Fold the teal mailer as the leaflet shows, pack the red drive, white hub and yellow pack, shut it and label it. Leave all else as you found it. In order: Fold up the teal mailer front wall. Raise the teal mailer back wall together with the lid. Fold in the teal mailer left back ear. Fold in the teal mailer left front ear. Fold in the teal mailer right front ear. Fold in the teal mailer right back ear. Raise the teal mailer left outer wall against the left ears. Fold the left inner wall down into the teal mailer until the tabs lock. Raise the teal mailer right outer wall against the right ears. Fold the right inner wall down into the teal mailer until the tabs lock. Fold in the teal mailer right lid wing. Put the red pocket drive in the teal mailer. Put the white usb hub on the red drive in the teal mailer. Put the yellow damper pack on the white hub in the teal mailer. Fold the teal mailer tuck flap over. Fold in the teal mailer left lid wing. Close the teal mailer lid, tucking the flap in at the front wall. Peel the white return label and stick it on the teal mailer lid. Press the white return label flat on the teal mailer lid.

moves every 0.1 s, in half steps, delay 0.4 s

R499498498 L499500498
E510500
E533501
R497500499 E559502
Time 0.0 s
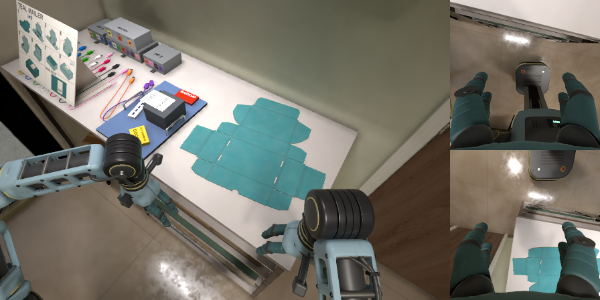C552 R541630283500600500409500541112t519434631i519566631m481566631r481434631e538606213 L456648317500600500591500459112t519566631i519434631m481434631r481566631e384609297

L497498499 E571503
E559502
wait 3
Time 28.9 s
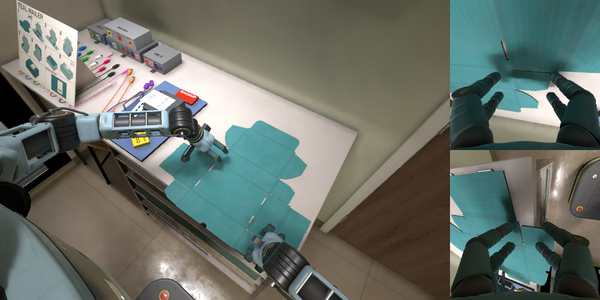C552 R533672300497590544438533429045t519475631i519536633m481526631r481474631e568586218 L496671381539589524424516563074t519545631i519454631m481455631r481546631e400614349

R400500524499502470500e483536626 L548524396462492562500
R374502534501504462500i500498500e460546677 L545530399466494557500
R364502538502504460500e434548696 L530528425476496542500
R366502537503504461500e410552687 L513524455
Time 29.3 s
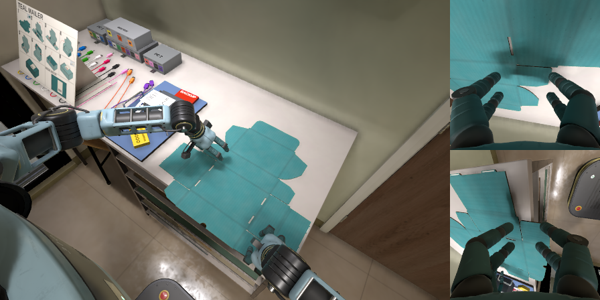C552 R531668298499590544439534429038t519475631i519529631m481526631r481474631e568584216 L497668379534592520423515562074t519545631i519454631m481455631r481546631e403613350

R389502528502502468500e409544646 L500522479
R422506518503502477500 L496520493
R457518509 L498518497
R484536505
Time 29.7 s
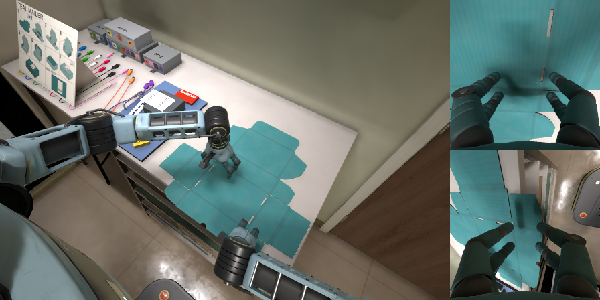C552 R514669303516589543445544429035t519475631i519526631m481526631r481474631e563590240 L504673364504600503418502557075t519545631i519454631m481455631r481546631e426613347

R498544504 L501514497
R506540506
R508528509 Li500499501
R512514516 Lt499499500m500498500r500499500
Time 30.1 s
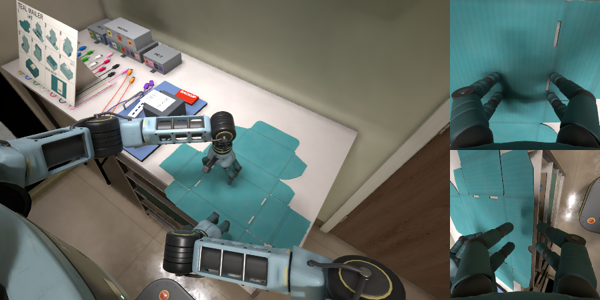C552 R500670307530585544451553431035t519475631i519526631m481526631r481474631e551596259 L504675362500600501418500557075t519545631i519454631m481455631r481546631e429614346

R517506525 Li500498501
R524502533 Lm500498501
R523500531 Lm500497501
R517500520 Li500497501
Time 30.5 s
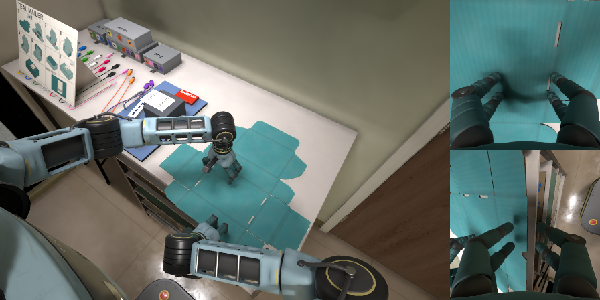C552 R500676308530585544451553431035t519475631i519526631m481526631r481474631e549600260 L504675361500600500418500557075t519546631i519455631m481456631r481547631e429614346

Lt500499501r500498501
hold
Rm500498500 Lt500499501
Ri500498500 Li500497500r500498500
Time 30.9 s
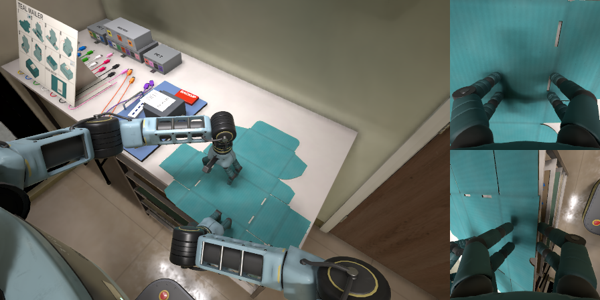C552 R503677312530585544451553431035t519475631i519526631m481526631r481474631e550599260 L504675361500600500418500557075t518546631i519455631m481455631r481547631e429614346

R503496501i500497500
R502486503499502498500m500497500 Li500496500m500498500
R501470506e501480509 Lm500497499
R503456512497502499500i500496500m500496500
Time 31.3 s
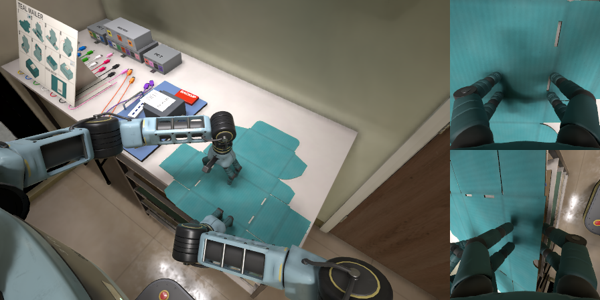C552 R503677313530585544451553431036t519475631i519527631m481527631r481474631e550599260 L504675362500600500418500557074t518546631i519455631m481455632r481546631e429614346

R508446518497502502500 Lr500501500
R516440528490502506500i500495499m500495500 Li500495500m500501500
R525438539482502513500i500494499 Lt500498500
R536444553472500519500i500493498m500493499
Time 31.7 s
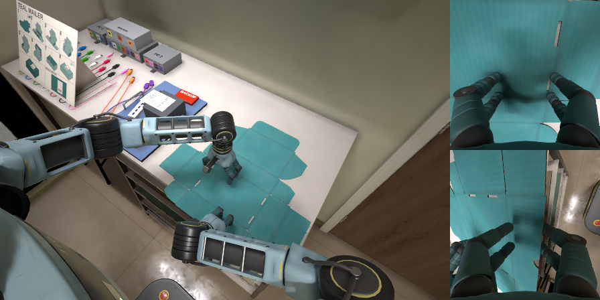C552 R503675313531585543451553431037t519475631i519528631m481528631r481474631e550598260 L504675362500600500418500557074t518546631i519455631m481454631r481545631e429614346

R546456566464500526500m500493499
R553474575458500531500i500492498 Li500494500
R556492581455502533500m500493498
R553512575454502536500i500493499
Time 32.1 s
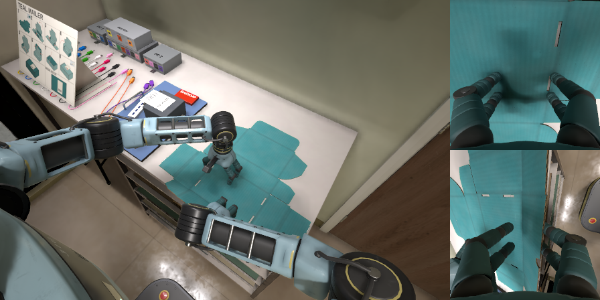C552 R506666317527589537449546428037t519475631i519528632m481528632r481474631e552592260 L504675361500600500418500557075t518546631i519455631m481453631r481545631e429614346

R546524566457500534500 Lt501498500
R535526552468500528500 Li500494500
R522524534479500519500t500504500i500497499m500496499r500504500 Lm500501500r500501500
R507510512486500513500i500499500m500499500 Lt500498500r500501500
